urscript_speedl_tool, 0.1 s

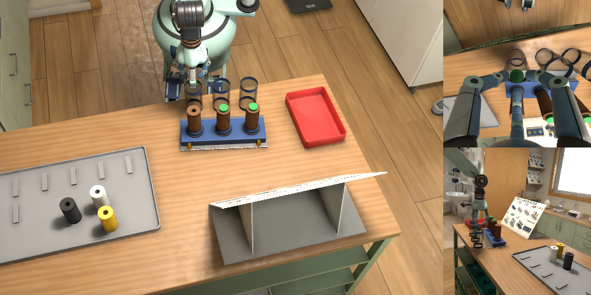R -76 1125 1034, 0 100 0, 89 0 -45, 34, tips 0 -25 146, 22 13 147, -22 12 147. Base. Camera 1276, 1 83 56, 100 -1 0

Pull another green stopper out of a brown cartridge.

speedl(in_tool([-0.068, 0.149, -0.102, 0.00, 0.00, 0.00]), a=5)
rq_move(194)
set_thumb([0.000, 0.000, 0.000])
set_index([0.000, 0.000, 0.000])
set_middle([0.000, 0.000, 0.000])
set_base([0.000, 0.000, 0.00])
